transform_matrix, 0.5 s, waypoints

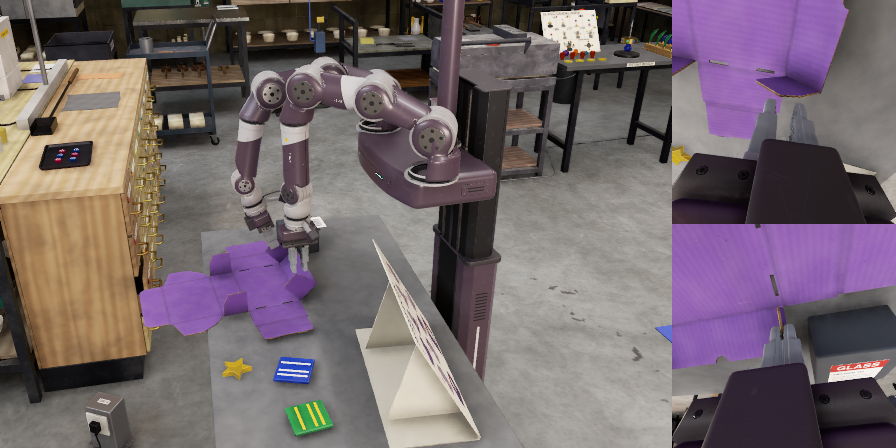R 386 -202 75, -34 1 -94, 4 -100 -2, 2. L 359 24 117, 1 0 -100, -100 -4 -1, 19. Base. Camera 692 1549 1026, -25 -86 -45, -96 28 -1
right matrix: 0.941 0.035 -0.336 0.386 0.042 -0.999 0.012 -0.202 -0.335 -0.025 -0.942 0.075; gripper: 0.002
left matrix: 0.041 -0.999 0.007 0.359 -0.999 -0.041 -0.004 0.024 0.004 -0.007 -1.000 0.117; gripper: 0.019
base: 0.000 0.000 0.000

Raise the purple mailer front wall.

right matrix: 0.908 0.028 -0.418 0.393 0.037 -0.999 0.014 -0.202 -0.417 -0.028 -0.908 0.069; gripper: 0.000
left matrix: 0.042 -0.999 0.007 0.359 -0.999 -0.042 -0.004 0.024 0.004 -0.006 -1.000 0.117
